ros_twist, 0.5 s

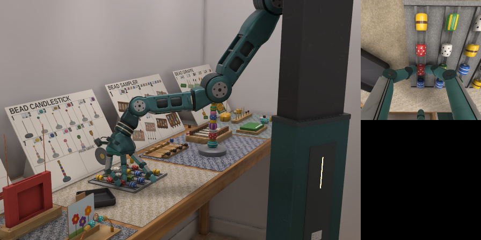R 213 483 25, -6 -3 -100, -1 -100 3, 83, tips 0 -18 152, 15 9 153, -100 58 134. Base. Camera -1102 1095 560, 82 -52 -23, -53 -85 1

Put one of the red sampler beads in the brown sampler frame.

twist: {linear: {x: 0.042, y: -0.044, z: 0.111}, angular: {x: 0.00, y: 0.00, z: 0.00}}
gripper: {position: 0.068}
thumb: {thumb_x: 0.000, thumb_y: 0.000, thumb_z: 0.000}
index: {index_x: 0.000, index_y: 0.000, index_z: 0.000}
middle: {middle_x: 0.000, middle_y: 0.000, middle_z: 0.000}
cmd_vel: {linear: {x: 0.000, y: 0.000}, angular: {z: 0.000}}
